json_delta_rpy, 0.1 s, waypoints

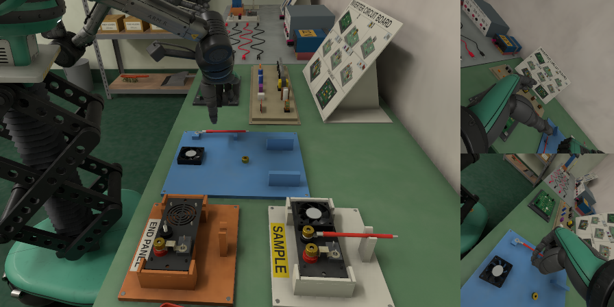R 431 -307 75, -1 0 -100, 31 95 0, 0, tips 16 39 122, 17 52 123, 6 44 73, -10 41 65, -21 39 58. L 448 11 267, 41 -88 -21, -88 -45 14, 96, tips 15 12 123, 21 -106 124, 4 -106 125, -13 -107 122, -28 -104 102. Camera 301 -926 399, 21 80 -56, 96 -27 -3

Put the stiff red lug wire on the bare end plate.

{"right": {"position": {"x": 15.4, "y": 28.9, "z": -31.9}, "rotation": {"roll": 0.1, "pitch": -0.8, "yaw": 0.2}, "grip": 0.05, "thumb": {"thumb_x": -1.3, "thumb_y": -6.6, "thumb_z": 2.8}, "index": {"index_x": -2.0, "index_y": 9.0, "index_z": 3.0}, "middle": {"middle_x": 0.0, "middle_y": 0.2, "middle_z": 2.0}, "ring": {"ring_x": 0.0, "ring_y": 0.3, "ring_z": 1.4}, "little": {"little_x": -0.5, "little_y": -0.6, "little_z": 1.2}}, "left": {"position": {"x": -0.3, "y": -0.2, "z": 0.9}, "rotation": {"roll": 0.0, "pitch": -0.1, "yaw": -0.1}}}
